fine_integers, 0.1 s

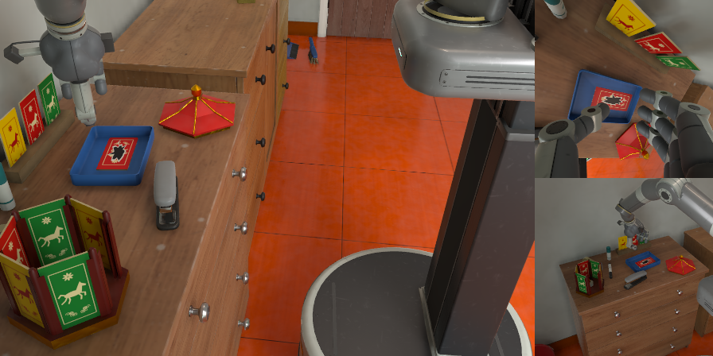R 724 107 142, 14 -35 -93, 35 -86 38, 45, tips 0 -35 176, 30 33 178, 0 33 178, -30 33 178. Base. Camera 322 956 610, 6 -81 -59, -100 -8 1
72367,10689,14205,27084,5362,1045,4461,0,-3516,17584,3034,3289,17794,0,3274,17782,-3034,3326,17804,0,0,0

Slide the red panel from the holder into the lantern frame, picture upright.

74075,10077,14783,26837,7421,1349,4442,0,-3505,17593,3034,3244,17798,0,3318,17724,-3034,3329,17806,-1,0,1
